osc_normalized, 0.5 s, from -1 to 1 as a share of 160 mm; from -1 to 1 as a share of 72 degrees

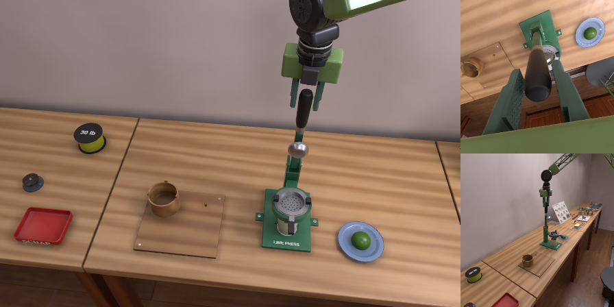R 954 54 372, 0 0 -100, -63 -78 0, 37. Base. Camera 439 476 953, 60 -28 -75, -43 -90 -1

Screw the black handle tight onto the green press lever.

[0.000, 0.000, 0.000, 0.000, 0.001, 0.360, 0.57, 0.000, 0.000, 0.000]
